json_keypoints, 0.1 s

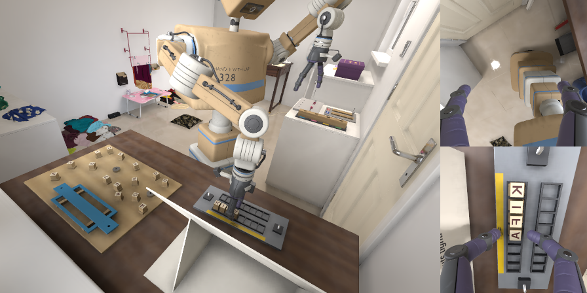R 494 -260 786, -1 0 -100, -49 87 1, 39, tips 0 -28 145, 0 28 146. L 309 202 1089, 0 0 -100, 0 -100 0, 126, tips 0 75 146, 0 -74 147. Base. Camera 802 -574 1292, -68 50 -54, 54 84 10
{"right": {"points": [495.5, -260.0, 906.0, 508.7, -285.5, 785.8, 479.7, -234.4, 786.2], "thumb": [0.0, -27.7, 145.4], "index": [0.0, 27.7, 146.4]}, "left": {"points": [308.5, 201.8, 1209.4, 308.5, 128.8, 1089.4, 308.6, 274.9, 1089.5], "thumb": [0.0, 74.6, 146.0], "index": [0.0, -74.0, 146.6]}, "base": [0.0, 0.0, 0.000]}

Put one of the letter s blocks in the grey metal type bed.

{"right": {"points": [475.0, -276.6, 921.4, 487.0, -303.1, 801.4, 460.5, -251.7, 801.4], "thumb": [0.0, -27.1, 146.3], "index": [0.0, 27.1, 146.3]}, "left": {"points": [308.2, 201.6, 1209.5, 308.3, 128.7, 1089.5, 308.4, 274.8, 1089.6]}}
